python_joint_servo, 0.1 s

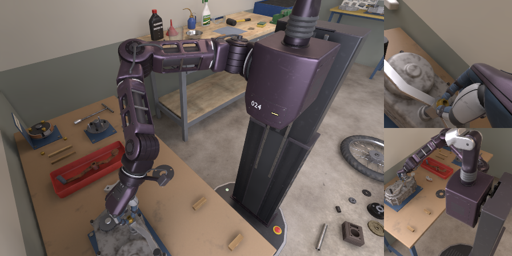R joints 99 33 -120 98 -127 49 -95, 570 -90 968, -1 5 -100, 100 4 -1, 2, tips 12 28 104, 14 49 104, 5 37 55, -8 34 50, -17 33 45. Torso joints 723. Base. Camera 614 199 1490, -52 -54 -66, -72 70 -1
arm.servo_j([1.720, 0.576, -2.100, 1.718, -2.217, 0.862, -1.665])
arm.gripper.move(0.002)
arm.move_thumb(0.012, 0.028, 0.104)
arm.move_index(0.014, 0.049, 0.104)
arm.move_middle(0.005, 0.037, 0.055)
arm.move_ring(-0.008, 0.034, 0.050)
arm.move_little(-0.017, 0.033, 0.045)
torso.move(0.723)
base.move(0.000, 0.000, 0.000)

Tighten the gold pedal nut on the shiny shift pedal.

arm.servo_j([1.696, 0.437, -2.064, 1.668, -2.177, 1.242, -1.172])
arm.gripper.move(0.000)
arm.move_thumb(0.014, 0.040, 0.099)
arm.move_index(0.015, 0.038, 0.100)
arm.move_middle(0.005, 0.037, 0.054)
arm.move_ring(-0.008, 0.035, 0.048)
